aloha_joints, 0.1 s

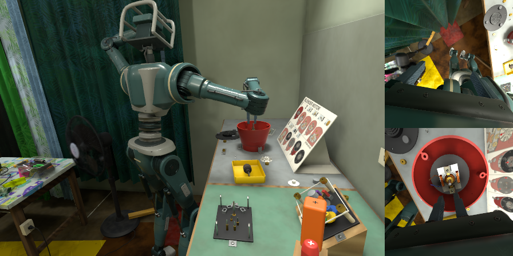R joints 49 64 -49 110 -104 99 5, 414 -328 172, 0 0 -100, 56 -83 -1, 24. L joints 6 131 41 114 -31 104 -133, 247 252 523, 0 0 -100, 0 -100 0, 110. Torso joints 470. Base. Camera -627 -983 541, 64 70 -30, 72 -69 -8
[0.104, 2.291, 0.716, 1.997, -0.537, 1.819, -2.327, 1.00, 0.858, 1.118, -0.848, 1.928, -1.819, 1.727, 0.087, 0.22, 0.470, 0.000, 0.000, 0.000]

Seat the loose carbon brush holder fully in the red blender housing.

[0.104, 2.291, 0.716, 1.997, -0.537, 1.820, -2.327, 1.00, 0.835, 1.110, -0.865, 1.889, -1.854, 1.687, 0.054, 0.22, 0.471, 0.000, 0.000, 0.000]
